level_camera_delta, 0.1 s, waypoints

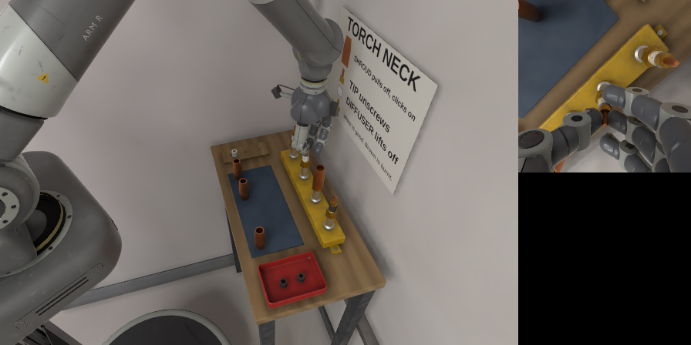R 108 593 656, 0 100 0, 52 0 85, 3, tips 0 -14 176, 30 6 176, 0 12 179, -30 6 176. Base. Camera 1611, -2 73 69, 100 3 0

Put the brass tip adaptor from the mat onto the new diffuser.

R501502499500533500497t500508497i500500500m500491497r500500500 B500500500
